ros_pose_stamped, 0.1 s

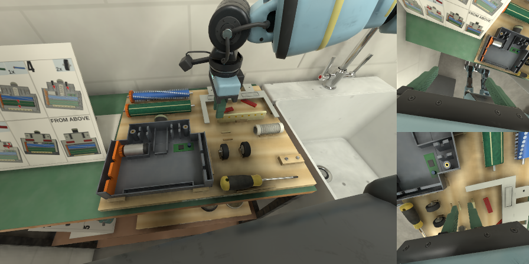R 499 -138 104, 0 0 -100, 100 -9 0, 23. L 358 278 311, 0 0 -100, 0 -100 0, 110. Base. Head -12 52. Camera 199 -16 411, 60 -13 -79, -21 -98 0
right_pose: {position: {x: 0.4995, y: -0.1381, z: 0.1042}, orientation: {x: -0.737, y: -0.675, z: 0.000, w: 0.000}}
right_gripper: {position: 0.0232}
left_pose: {position: {x: 0.3575, y: 0.2780, z: 0.3106}, orientation: {x: 1.000, y: 0.000, z: 0.000, w: 0.000}}
left_gripper: {position: 0.1100}
base: {forward: 0.0000, left: 0.0000, turn_left: 0.000}
head: {pan: -0.210, tilt: 0.907}

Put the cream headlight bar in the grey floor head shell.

right_pose: {position: {x: 0.5094, y: -0.1924, z: 0.1041}, orientation: {x: -0.740, y: -0.672, z: 0.000, w: 0.000}}
left_pose: {position: {x: 0.3574, y: 0.2784, z: 0.3107}, orientation: {x: 1.000, y: 0.000, z: 0.000, w: 0.000}}
base: {forward: -0.0002, left: -0.0001, turn_left: 0.000}
